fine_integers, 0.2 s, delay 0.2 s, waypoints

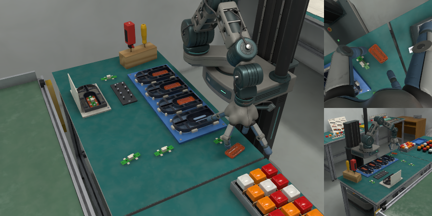R 286 324 871, 0 0 -100, 96 30 0, 85, tips 0 -52 158, 124 0 138, 0 52 158, -124 0 138. Base. Camera 913 941 1675, -37 -69 -62, -88 47 -1
28593,32419,87098,-18624,-25277,-29,8468,0,-5177,15780,12388,0,13814,0,5191,15779,-12370,0,13845,0,0,0

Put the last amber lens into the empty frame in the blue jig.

28593,32419,86098,-18691,-25227,-41,8473,0,-5182,15776,12377,0,13819,0,5203,15772,-12432,0,13849,-1,0,-4
